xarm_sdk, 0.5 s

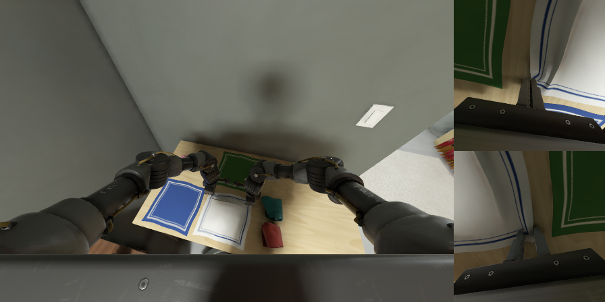R 425 -124 793, -1 0 -100, 97 -24 -1, 21. L 477 81 793, -4 1 -100, -97 24 4, 2. Base. Head 0 52. Camera 125 0 1631, 61 0 -79, 0 -100 0
right.set_servo_cartesian([424.7, -124.4, 793.0, -179.2, 0.2, 75.9])
right.set_gripper_position(163)
left.set_servo_cartesian([477.0, 81.2, 793.2, 177.9, -0.1, -103.9])
left.set_gripper_position(14)
base.move(0.0, 0.0, 0.0)
head.move(0.0, 52.1)

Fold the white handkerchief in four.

right.set_servo_cartesian([415.5, -122.2, 792.0, -179.1, 0.1, 75.9])
right.set_gripper_position(40)
left.set_servo_cartesian([477.2, 81.8, 792.0, 177.9, 0.0, -104.0])
left.set_gripper_position(18)
base.move(0.2, 0.0, 0.0)
